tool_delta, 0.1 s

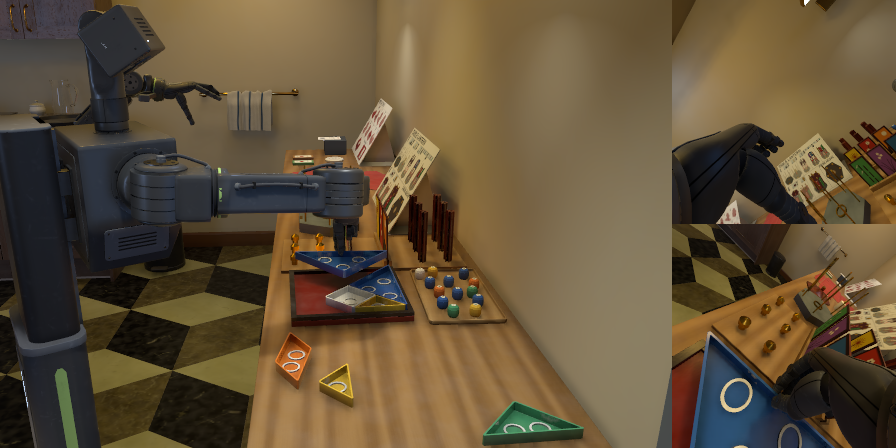R 9 528 1411, 2 99 -15, -8 15 99, 0, tips 13 34 104, 20 44 105, 5 44 105, -9 36 47, -18 35 42. L -362 209 1670, 63 76 14, -74 64 -17, 81, tips 13 10 103, 18 -89 104, 3 -90 105, -11 -90 102, -24 -88 86. Base. Camera 606, 0 31 95, 100 0 0

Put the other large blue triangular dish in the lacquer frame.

R501502501500500499500t505532482i496485492m499485492r500500500l500500500 L500500500 B500500500
